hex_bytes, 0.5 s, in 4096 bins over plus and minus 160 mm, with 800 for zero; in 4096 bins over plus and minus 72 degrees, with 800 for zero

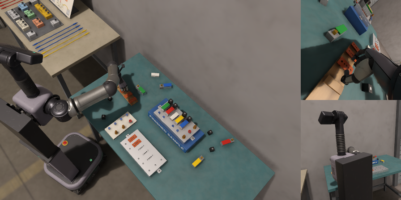R -142 1446 948, 0 100 0, 62 0 -79, 23, tips 13 15 90, 13 64 91, 6 36 62, -8 34 55. Base. Camera 2323, 3 86 51, 100 -4 0

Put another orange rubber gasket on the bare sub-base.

804800877800800800B83800800800800800800800800800800800800800800800
